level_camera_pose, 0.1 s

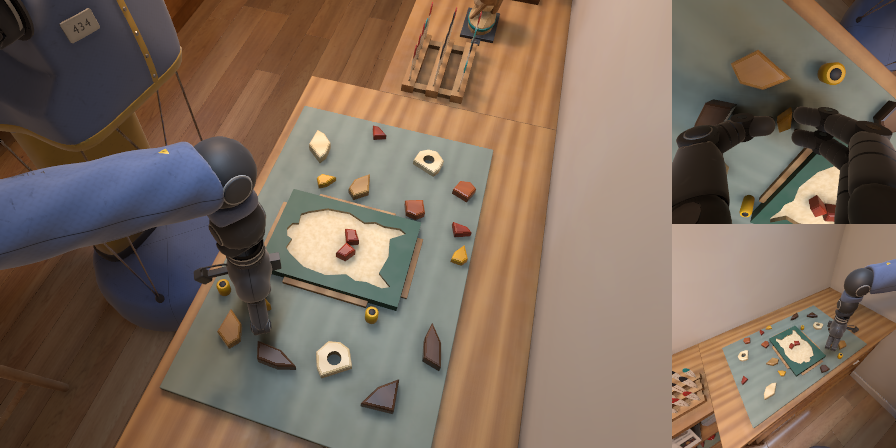R -137 855 403, -1 100 0, -21 0 98, 20, tips 0 -22 158, 15 20 160, -15 21 160. Base. Camera 893, 0 83 56, 100 0 0
R466714351499600500479500598020t500500500i500500500m500500500 B500500500

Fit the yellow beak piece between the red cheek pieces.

R466715351499600500479500598020t500500501i500499500
